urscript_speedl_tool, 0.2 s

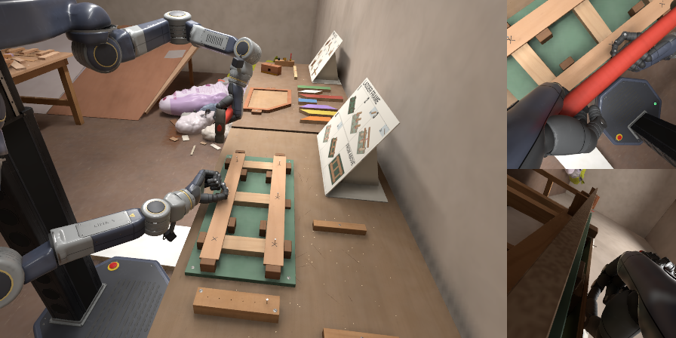R -56 521 687, 95 16 28, -27 -8 96, 0, tips 18 40 107, 19 51 108, 7 44 67, -10 42 60, -21 40 54. L -117 385 854, -82 56 -13, -57 -75 34, 0, tips 35 -65 102, 21 -42 64, 5 -40 64, -10 -37 60, -22 -34 57. Base. Camera 573, 2 55 84, 100 -3 0

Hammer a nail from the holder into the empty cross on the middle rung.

speedl(in_tool([0.006, 0.003, -0.001, 0.00, 0.00, 0.00]), a=5) # right
rq_move(255) # right
set_thumb([0.000, 0.000, 0.000]) # right
set_index([0.000, 0.000, 0.000]) # right
set_middle([0.000, 0.000, 0.000]) # right
set_ring([0.000, 0.000, 0.000]) # right
set_little([0.000, 0.000, 0.000]) # right
speedl(in_tool([0.000, 0.000, 0.000, 0.00, 0.00, 0.00]), a=5) # left
rq_move(255) # left
set_thumb([0.000, 0.000, 0.000]) # left
set_index([0.000, 0.000, 0.000]) # left
set_middle([0.000, 0.000, 0.000]) # left
set_ring([0.000, 0.000, 0.000]) # left
set_little([0.005, 0.000, -0.005]) # left
set_base([0.000, 0.000, 0.00])
